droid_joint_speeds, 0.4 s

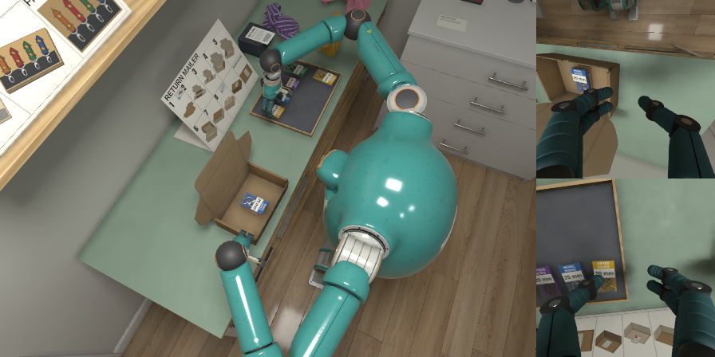R joints 89 68 -78 102 97 -83 -34, 460 -239 969, -2 0 -100, 6 100 0, 60, tips 0 -39 145, 12 38 146, -12 37 146. L joints 7 93 13 133 104 -79 -44, 311 312 1018, 16 -26 -95, 1 97 -26, 35, tips 0 26 146, 12 -25 147, -12 -25 147. Torso joints 485. Base. Camera 77 483 2032, 23 -37 -90, -90 -43 -5

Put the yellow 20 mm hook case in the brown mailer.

[-0.16, -0.04, -0.01, -0.55, -0.04, 0.06, -0.54, 0.53, 0.000, 0.000, 0.000, 0.000, 0.000, 0.000, 0.000, 0.000, 0.000, -0.01, -0.01, 0.02, 0.00, 0.00, -0.01, 0.00, 0.72, 0.000, 0.000, 0.000, 0.000, 0.000, 0.000, 0.000, 0.000, 0.000, 0.000, 0.000, 0.000, 0.000]
